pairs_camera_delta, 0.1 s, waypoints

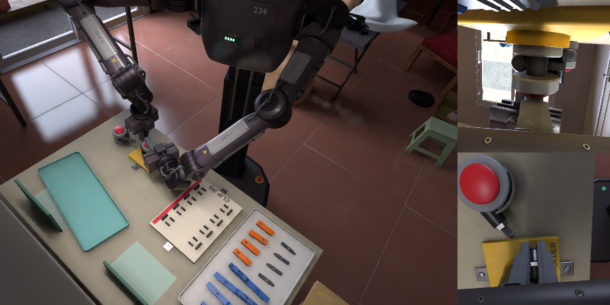R -312 -57 1123, -15 60 78, 61 -56 55, 8. L -279 -40 1066, -59 -58 56, -81 39 -45, 0. Base. Camera 908, 10 -63 -77

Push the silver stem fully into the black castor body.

R: position x=+13 y=+11 z=-7 rotation rx=-1.3 ry=+1.0 rz=-1.8 grip=-8 | L: position x=+3 y=+13 z=+10 rotation rx=-1.4 ry=+1.5 rz=-2.7 grip=+1 | base forward=+0 left=+0 turn_left=+0.0
